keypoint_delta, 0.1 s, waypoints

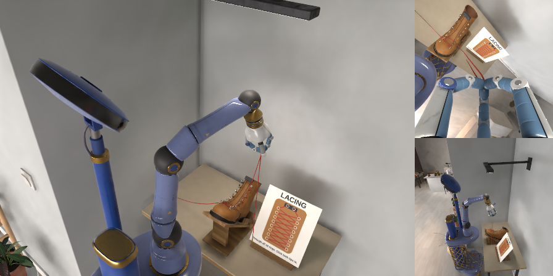R 225 771 1015, 30 94 15, 87 -20 -45, 0, tips 0 -7 134, 5 4 134, -6 4 134. Base. Camera 2174, 1 57 82, 100 -2 0

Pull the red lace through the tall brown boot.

R494482537505497506506496508t500506496i494496495m507496495 B500500500
